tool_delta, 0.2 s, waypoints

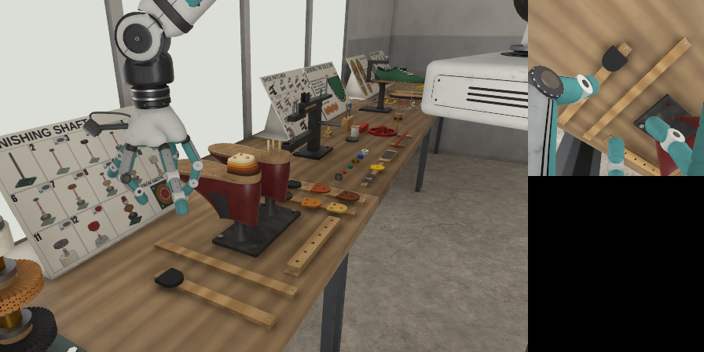R -181 265 603, 0 100 0, 69 -1 73, 62, tips 0 -38 147, 111 -36 130, 23 32 147, -23 32 147, -113 -37 129. Camera 464, 0 37 93, 100 1 0

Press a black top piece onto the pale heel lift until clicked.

R500495550501506497501t500500500i501500499m500500500r500500500l500501500
